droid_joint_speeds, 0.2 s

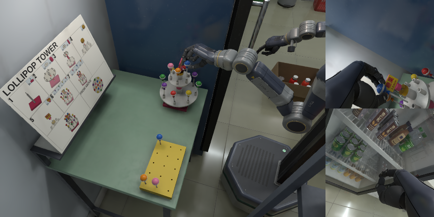R joints -30 -53 25 126 -5 -44 22, 261 -311 855, -2 -21 -98, 100 -7 0, 0, tips 33 78 95, 29 110 122, 6 40 64, -10 37 59, -22 38 55. L joints -17 8 17 115 8 -51 -33, 551 179 1054, 62 16 -77, -75 41 -52, 17, tips 15 -31 124, 24 -63 125, 6 -64 125, -10 -43 56, -22 -41 51. Torso joints 660. Base. Camera 303 864 1652, 30 -55 -78, -89 -46 -1

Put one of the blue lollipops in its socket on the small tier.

[0.00, 0.00, 0.00, 0.00, 0.00, 0.00, 0.00, 1.00, 0.000, 0.000, 0.000, 0.000, 0.000, 0.000, 0.000, 0.000, 0.000, 0.000, 0.000, 0.000, 0.000, 0.000, 0.000, 0.01, -0.03, 0.01, 0.00, 0.03, 0.03, -0.02, 0.98, 0.000, 0.000, 0.000, 0.000, 0.000, 0.000, 0.000, 0.000, 0.000, 0.000, 0.000, 0.000, 0.000, 0.000, 0.000, 0.000, 0.000, 0.000, 0.00]
